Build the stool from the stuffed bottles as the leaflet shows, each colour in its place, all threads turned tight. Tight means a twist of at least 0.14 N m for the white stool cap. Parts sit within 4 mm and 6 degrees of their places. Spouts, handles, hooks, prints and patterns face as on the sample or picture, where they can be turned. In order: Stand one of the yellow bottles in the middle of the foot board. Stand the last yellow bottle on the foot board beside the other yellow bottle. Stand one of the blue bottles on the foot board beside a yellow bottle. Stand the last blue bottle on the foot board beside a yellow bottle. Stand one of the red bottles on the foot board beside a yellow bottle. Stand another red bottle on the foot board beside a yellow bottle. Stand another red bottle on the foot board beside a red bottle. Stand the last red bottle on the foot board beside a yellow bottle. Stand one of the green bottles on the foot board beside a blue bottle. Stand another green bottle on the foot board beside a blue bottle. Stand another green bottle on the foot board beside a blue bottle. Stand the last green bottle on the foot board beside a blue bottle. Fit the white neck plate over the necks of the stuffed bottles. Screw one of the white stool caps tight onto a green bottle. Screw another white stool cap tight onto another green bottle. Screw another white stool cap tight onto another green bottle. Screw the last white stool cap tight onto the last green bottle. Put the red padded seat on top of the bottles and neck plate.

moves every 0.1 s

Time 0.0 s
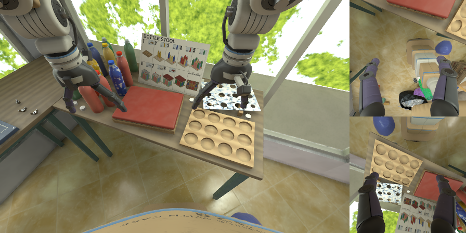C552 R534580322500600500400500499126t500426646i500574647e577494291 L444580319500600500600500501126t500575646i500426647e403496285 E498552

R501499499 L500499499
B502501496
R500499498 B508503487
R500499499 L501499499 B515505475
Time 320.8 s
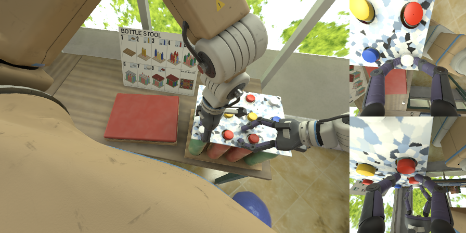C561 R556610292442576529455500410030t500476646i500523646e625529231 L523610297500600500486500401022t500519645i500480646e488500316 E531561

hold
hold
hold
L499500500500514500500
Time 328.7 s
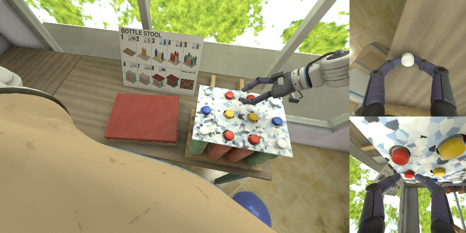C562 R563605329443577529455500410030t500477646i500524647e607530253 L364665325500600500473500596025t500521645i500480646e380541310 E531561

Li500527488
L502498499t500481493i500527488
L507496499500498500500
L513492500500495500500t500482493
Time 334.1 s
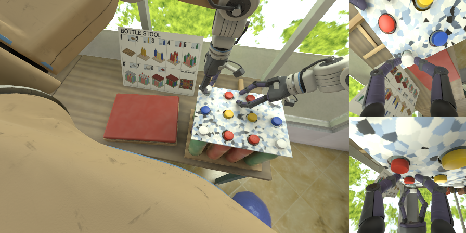C562 R562609329442576529456500410030t500477646i500523646e605532253 L531605337500600500440500420024t500521645i500480646e481517329 E531561

L499504498500485500500
L499506499
Rt500500501 L499506500
L499505500
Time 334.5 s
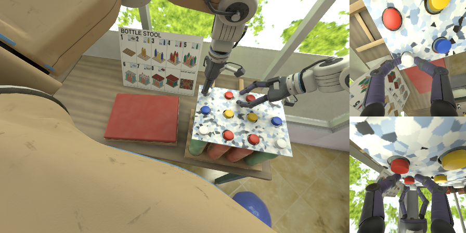C561 R563609329442576529456500410030t500477646i500523646e605532254 L532608337500600500451500413024t500521645i500480646e481520329 E531561

L499502499
L499500499
hold
hold
R499505497t500499500 L499500499500522500500t500480492i500528487
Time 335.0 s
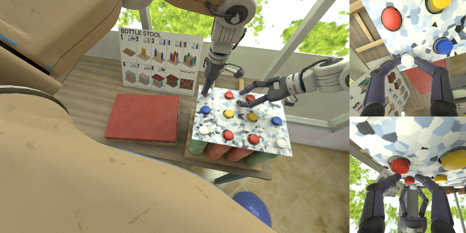C561 R563609329442576529456501410030t500477646i500523646e605532254 L532609337500600500451500413023t500521645i500480646e482520329 E531561

R499506497t500498500 L499501499500545500500i500529487
R499506497i500499501 L499501499500552500500
R499507497 L499501499500552500500e503489495
Rt500499501 L499501499500554500500
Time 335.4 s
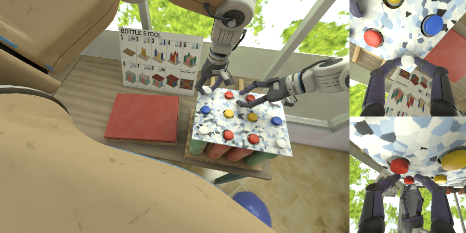C561 R563610329442576529456501410030t500476646i500522646e605533254 L532609337500600501405500467023t500520645i500480645e482517328 E531561

L499501499500553500500
Rt500500501i500501501 L498501499500554500500
L498501498499554500500
Ri500501501 L498501499500553501500e502500498
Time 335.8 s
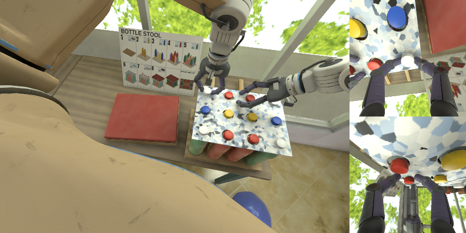C561 R563610329442576529456501410030t500476646i500523646e605533254 L532609337500600500411500545023t500520645i500480645e483513327 E531561

R499507497 L498501499500554501500e501504500
L498501498500554501500e501503500
L497501499500552500500e501501500
L497501499500552500500e501503501
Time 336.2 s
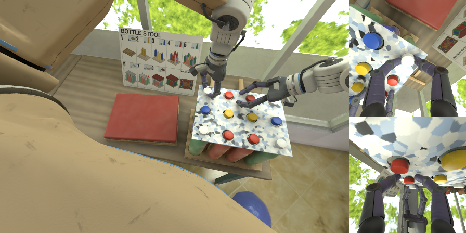C561 R563609329442576529456501410030t500476646i500523646e605533254 L532609337500600501462499593023t500520645i500480645e483513326 E531561

L497501499500554501500e502504500
L497501499500554501500e502502499
L497501499500554500500e501502500
L497501500500553500500e501502500
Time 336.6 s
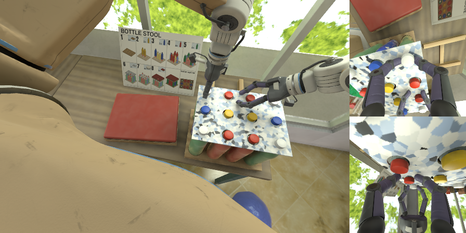C561 R563609329442576530456501410030t500476646i500523646e605533254 L532609337500600500549499587023t500520645i500481645e483513327 E531561

L497501500500554500500e503502499
Ri500502502 L498501500500553501500e502502499
L498501500500554500500e502503500
L498501500500553500500e500503501
